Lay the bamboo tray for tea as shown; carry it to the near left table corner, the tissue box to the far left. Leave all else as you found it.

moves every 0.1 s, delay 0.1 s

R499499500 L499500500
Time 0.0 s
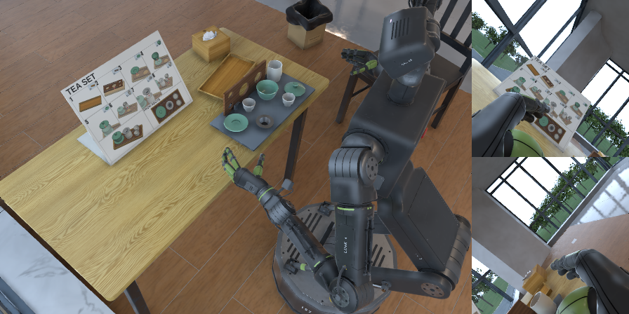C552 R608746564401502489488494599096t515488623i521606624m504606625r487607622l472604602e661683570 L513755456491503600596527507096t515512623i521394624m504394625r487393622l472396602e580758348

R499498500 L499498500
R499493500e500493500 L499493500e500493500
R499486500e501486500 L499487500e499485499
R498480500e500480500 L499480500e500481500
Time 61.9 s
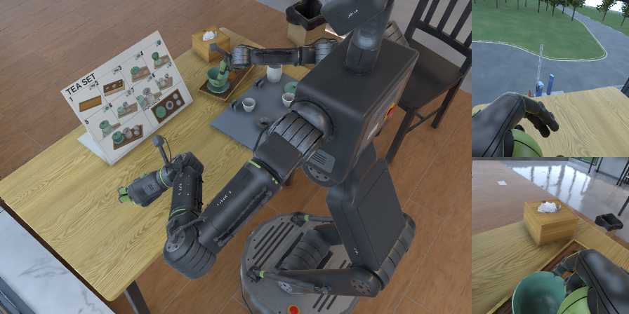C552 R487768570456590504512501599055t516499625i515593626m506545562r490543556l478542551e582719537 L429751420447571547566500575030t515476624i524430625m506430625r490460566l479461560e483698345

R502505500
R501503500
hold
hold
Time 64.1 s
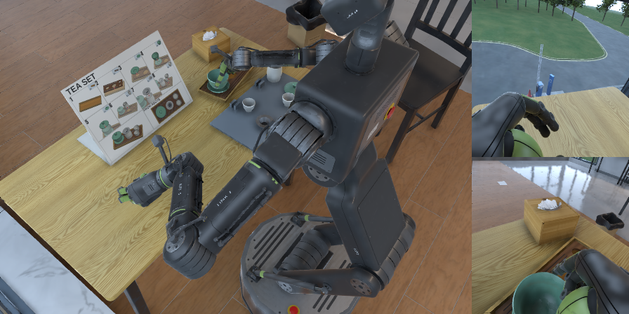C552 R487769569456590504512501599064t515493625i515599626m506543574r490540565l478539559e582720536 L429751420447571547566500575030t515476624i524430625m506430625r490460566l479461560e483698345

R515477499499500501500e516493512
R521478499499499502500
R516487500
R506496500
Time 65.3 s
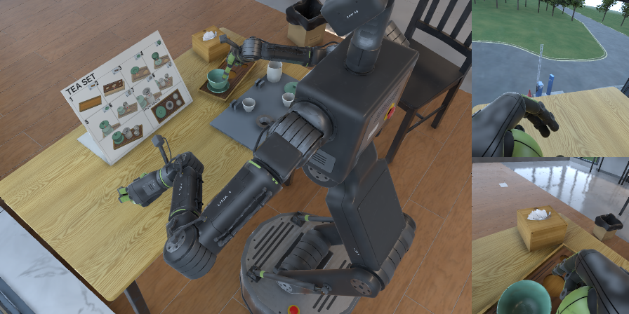C552 R494759569454589503511502599064t515493625i515599626m506543574r490540566l479539559e590723536 L429751420447571547566500575030t515476624i524430625m506430625r490460566l479461560e483698345

Re494516480
R501499500
R502500500
R501499501501501501500
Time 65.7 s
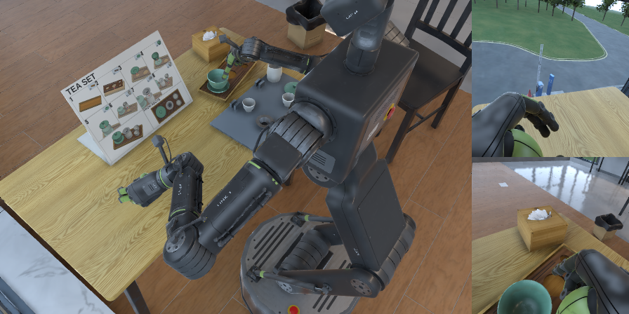C552 R494759569455589503511502599064t515493625i515599626m506543574r490540566l479539559e588729529 L429751420447571547566500575030t515476624i524430625m506430625r490460566l479461560e483698345

hold
R501499500500500500500
R505499499t500505500i500497500
R522497499500498502500t500511500i500491500
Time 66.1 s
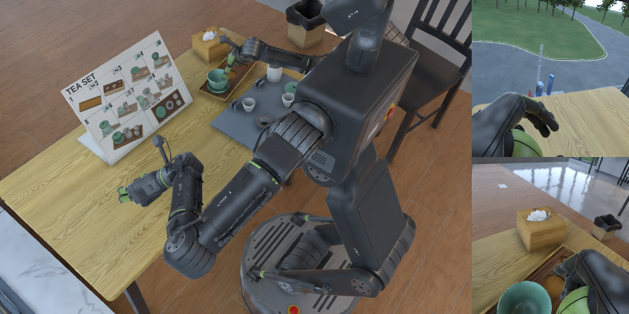C552 R494759569454589504511502599063t515493625i515599626m506543574r490540566l479539559e588729529 L429751420447571547566500575030t515476624i524430625m506430625r490460566l479461560e483698345

R540497499500497504500t500511500
R551499499500497506500t500510500
R554502499500496507500t500510500i500494499
R554503499501496507500t500510500i500491500
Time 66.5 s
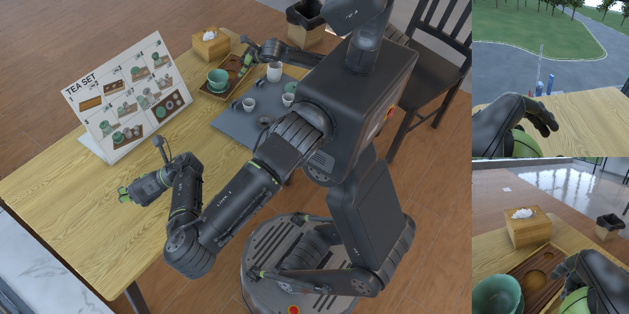C552 R511759569448586502507502600046t515506625i515590626m506543574r490540566l479539559e606730530 L429751420447571547566500575030t515476624i524430625m506430625r490460566l479461560e483698345

R553503498500497506500t500509500i500490500
R553504498500497506500t500509500i500489500e563473495
R554504499500496506500t500499500i500497500
R554503499500496507500t500503499i501495499m500500499r500500499
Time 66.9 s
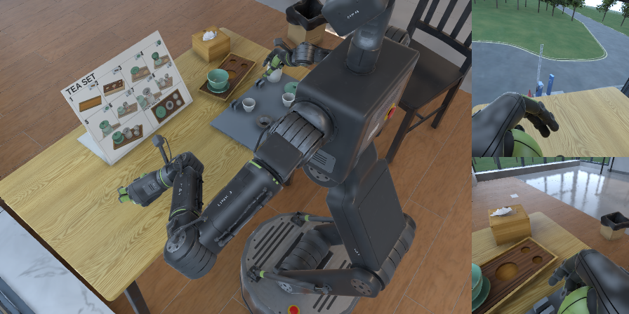C552 R535760569440580500501501600029t515517625i515577626m506543574r490540566l479539559e635722528 L429751420447571547566500575030t515476624i524430625m506430625r490460566l479461560e483698345

R554504498500497507500i500495500m500500501r499500500
R553505497501497506500t500504500i500495500m500500501r500500501
R550506498501497505500t499500500i500499500m500500501r500500501
R541509498500497504500t500506500i500495499m500500499r500500499
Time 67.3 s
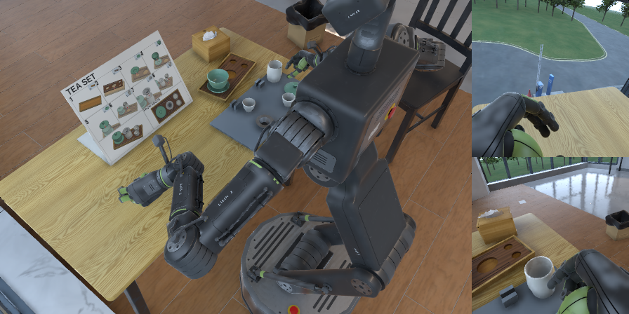C552 R557762569433574497495500600024t515519624i515573626m506543575r490540566l478539559e658707522 L430751420447571547566500575030t515476624i524430625m506430625r490460566l479461560e483698345

R531512499500498504500t500502500i500499500m500500499r500500499
R518512500t500503500i500496500
R508510499t500499500i500502500r500500501
R502505499500500500500m500500501
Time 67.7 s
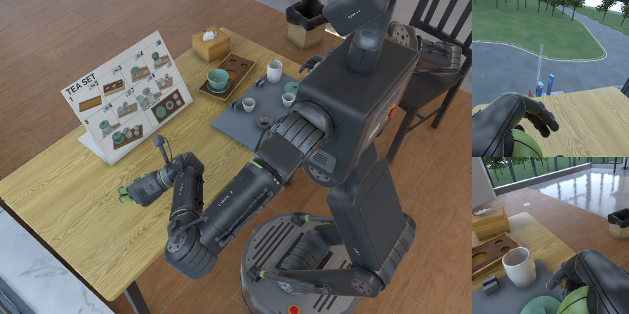C552 R568766569430571495492500600020t515522624i515570625m506543574r490540566l478539559e666703513 L430751420447571547566500575030t515476624i524430625m506430625r490460566l479461560e483698345

hold
R500500500
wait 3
R499499500
R499500501
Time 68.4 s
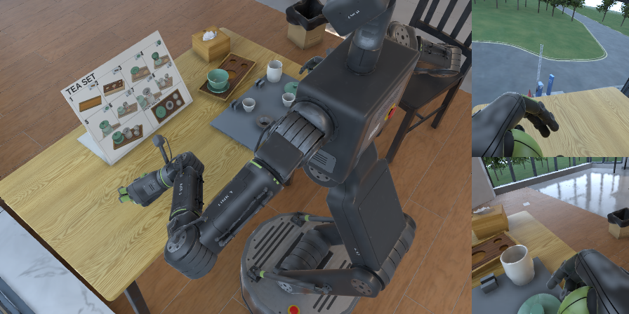C552 R569767569430571495493500600022t515521624i515573625m506543575r490540566l478539559e666704512 L430751420447571547566500575030t515476624i524430625m506430625r490460566l479461560e483698345

hold
hold
hold
R498503499
R496507498
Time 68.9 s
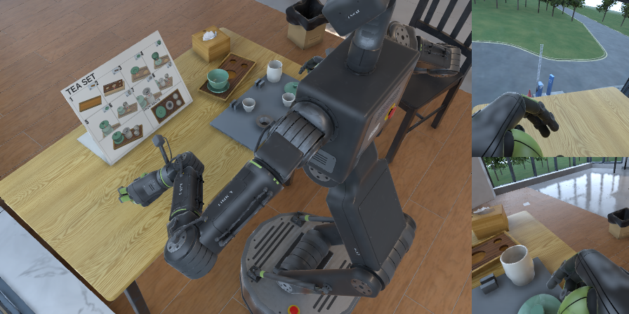C552 R569768569430571495493500600022t515521624i515573625m506543575r490540566l478539559e665704512 L430751420447571547566500575030t515476624i524430625m506430625r490460566l479461560e483698345

R494512498
R493516498
R494516498500500501500
R495513499
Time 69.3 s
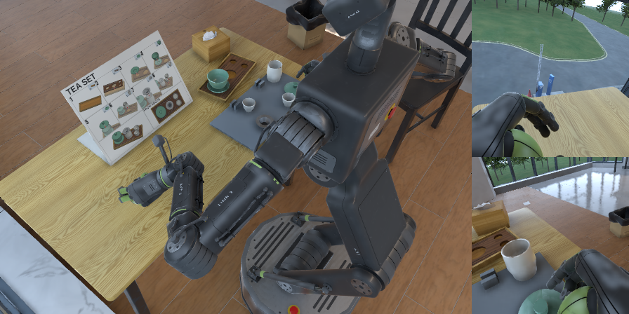C552 R566773568430571495493500600022t515521624i515573625m506543575r490540566l478539559e663709511 L430751420447571547566500575030t515476624i524430625m506430625r490460566l479461560e483698345

R496509499
R497505500
hold
hold
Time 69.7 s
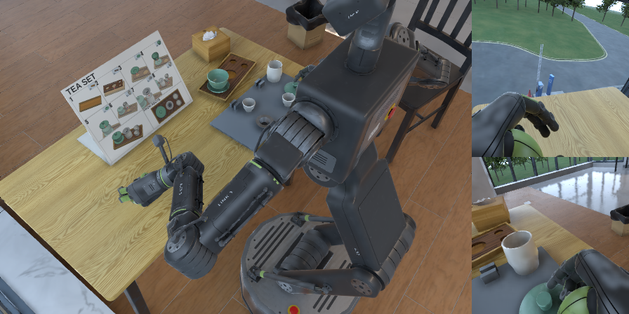C552 R565777568429570495493500600022t515521624i515573625m506543575r490540566l478539559e660714510 L430751420447571547566500575030t515476624i524430625m506430625r490460566l479461560e483698345

hold
Rt500505500i500496500
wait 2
Rt500504500i500496500
Rt500504500
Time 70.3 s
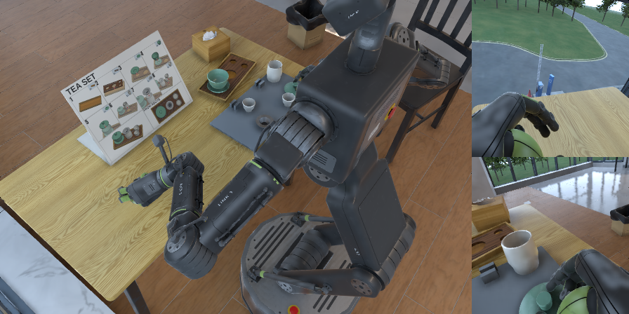C552 R565777568429570495493500600016t515526624i516569625m506543575r490540566l478539559e660714510 L430751420447571547566500575030t515476624i524430625m506430625r490460566l479461560e483698345

Ri500496500
Rt500504500i500496500
Rt500504500i500496500
Ri500496500
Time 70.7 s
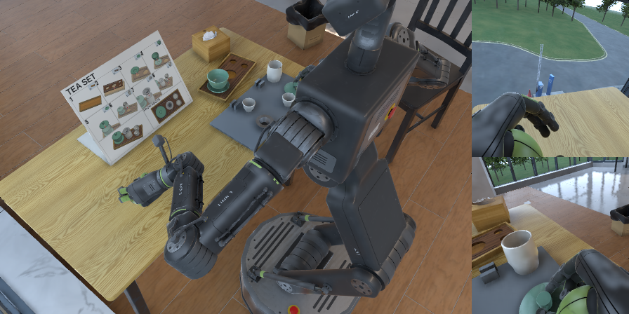C552 R565777568429570495493500600009t515530624i516565625m506543575r490540566l478539559e660714510 L430751420447571547566500575030t515476624i524430625m506430625r490460566l479461560e483698345

Rt499500500i499500500
Rt500504499i500495499m500500499r500500499
Rt501509497i501491497m500500497r500500497l500500498
Rt501512496i502488496l501500497
Rt501512496m500500497r500500497
Rt501513496i502488496m500500497r500500497l501501498
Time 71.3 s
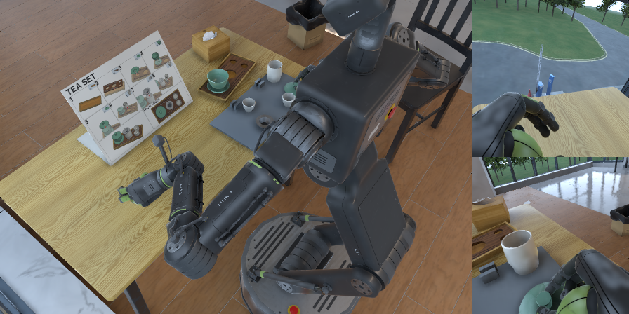C552 R565778568429570495493500600006t515532624i515562625m506543572r490540564l478539558e660714510 L430751420447571547566500575030t515476624i524430625m506430625r490460566l479461560e483698345

Rm500500497r500500497l501500498
Rm500500497r500500497l500500498
Rt501513496i502487496m500500497r500500497l500500498
Rm500500497l500500498
R500498499m500500497r500501497l500501498
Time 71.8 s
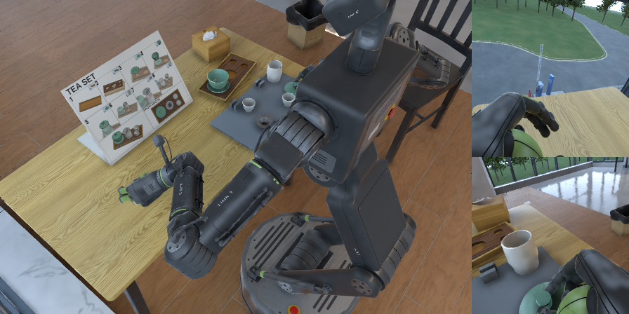C552 R565778568429570495493500600006t515532624i516562625m507544568r490540560l479540554e660714510 L430751420447571547566500575030t515476624i524430625m506430625r490460566l479461560e483698345

R500495499
R500489500m500500497l500501498e504491507
R498480501500501500500
R493470501500502500500m500501498r500501499l500501499
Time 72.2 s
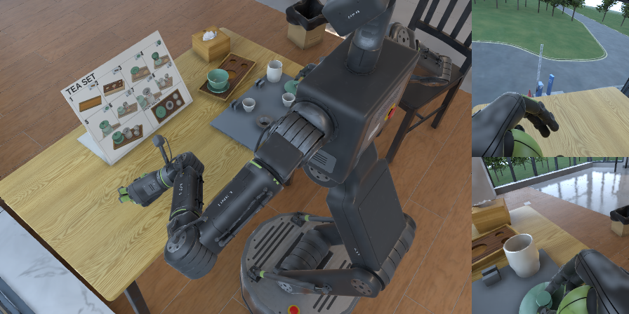C552 R564774568429570495493500600006t515532624i516562625m507544564r490541557l478541552e661712511 L430751420447571547566500575030t515476624i524430625m506430625r490460566l479461560e483698345

R486461501500503500500
R478461501500504499500
R468467501500506500500r499502499e485506519
R459477501500508500500
